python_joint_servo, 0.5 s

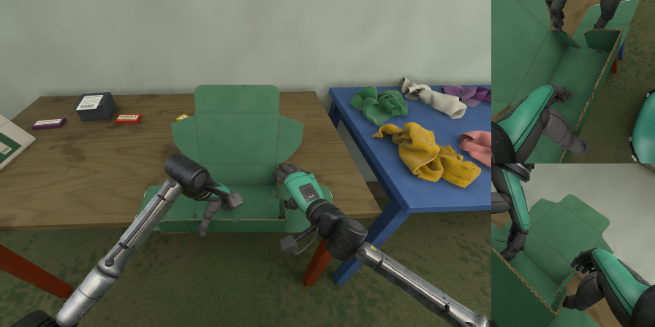R joints 6 44 -36 117 -27 -27 65, 496 -114 860, 60 21 -77, 73 26 64, 60, tips 14 9 124, 21 84 125, 4 84 125, -12 85 122, -27 87 109. L joints 25 15 -33 104 22 -91 6, 436 62 815, -24 16 -96, -81 51 29, 96, tips 15 9 123, 21 -105 124, 4 -107 125, -13 -107 122, -28 -104 102. Torso joints 278. Base. Head -2 40. Camera 120 -3 1336, 71 -3 -71, -3 -100 0
right.servo_j([0.107, 0.765, -0.631, 2.040, -0.472, -0.469, 1.128])
right.gripper.move(0.060)
right.move_thumb(0.014, 0.009, 0.124)
right.move_index(0.021, 0.084, 0.125)
right.move_middle(0.004, 0.084, 0.125)
right.move_ring(-0.012, 0.085, 0.122)
right.move_little(-0.027, 0.087, 0.109)
left.servo_j([0.430, 0.267, -0.582, 1.818, 0.390, -1.597, 0.096])
left.gripper.move(0.096)
left.move_thumb(0.015, 0.009, 0.123)
left.move_index(0.021, -0.105, 0.124)
left.move_middle(0.004, -0.107, 0.125)
left.move_ring(-0.013, -0.107, 0.122)
left.move_little(-0.028, -0.104, 0.102)
torso.move(0.278)
base.move(0.000, 0.000, 0.000)
head.move(-0.035, 0.697)

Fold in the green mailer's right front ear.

right.servo_j([0.603, 0.840, -1.051, 2.033, 0.172, -0.682, 0.819])
right.gripper.move(0.058)
right.move_thumb(0.015, 0.011, 0.124)
right.move_index(0.021, 0.085, 0.125)
right.move_middle(0.004, 0.083, 0.125)
right.move_ring(-0.012, 0.084, 0.122)
left.servo_j([0.445, 0.256, -0.589, 1.761, 0.403, -1.615, 0.085])
left.move_thumb(0.013, 0.007, 0.123)
left.move_middle(0.004, -0.116, 0.125)
